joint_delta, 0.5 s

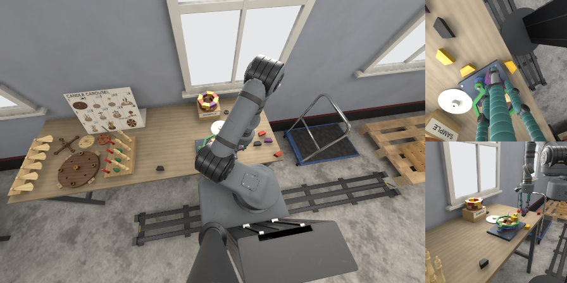R joints -54 98 48 134 27 -2 9, 341 -60 142, -1 -1 -100, -98 -20 1, 40. Torso joints 906. Base. Camera 3 159 940, 46 -7 -89, -16 -99 0

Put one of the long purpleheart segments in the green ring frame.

R300500521471533515548491 B500500500
